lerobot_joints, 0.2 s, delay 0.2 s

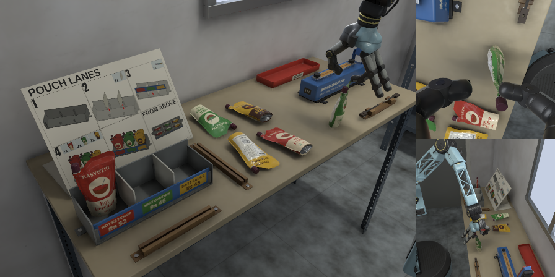R joints 13 42 -46 111 54 44 94, 509 -461 175, 14 -2 -99, -98 10 -14, 33, tips 0 -29 157, 30 125 157, 0 27 160, -30 125 157. Torso joints 580. Base. Camera 197 632 642, 52 -64 -56, -78 -63 0
{"j1.pos": 13.3, "j2.pos": 42.0, "j3.pos": -45.7, "j4.pos": 111.2, "j5.pos": 54.1, "j6.pos": 43.9, "j7.pos": 94.0, "grip.pos": 22, "thumb_x.pos": 0.0, "thumb_y.pos": -29.2, "thumb_z.pos": 157.5, "index_x.pos": 30.3, "index_y.pos": 124.6, "index_z.pos": 157.1, "middle_x.pos": 0.0, "middle_y.pos": 27.0, "middle_z.pos": 160.1, "ring_x.pos": -30.3, "ring_y.pos": 124.7, "ring_z.pos": 157.0, "t1.pos": 580.1, "forward.pos": 0.0, "left.pos": 0.0, "turn_left.pos": 0.0}

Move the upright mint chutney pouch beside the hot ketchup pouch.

{"j1.pos": 12.3, "j2.pos": 40.8, "j3.pos": -47.1, "j4.pos": 110.8, "j5.pos": 52.2, "j6.pos": 45.3, "j7.pos": 95.7, "grip.pos": 29, "thumb_x.pos": 0.0, "thumb_y.pos": -34.6, "thumb_z.pos": 158.0, "index_x.pos": 30.3, "index_y.pos": 124.9, "index_z.pos": 157.0, "middle_x.pos": 0.0, "middle_y.pos": 32.2, "middle_z.pos": 160.1, "ring_x.pos": -30.3, "ring_y.pos": 125.1, "ring_z.pos": 156.7, "t1.pos": 580.0, "forward.pos": 0.0, "left.pos": 0.0, "turn_left.pos": 0.0}
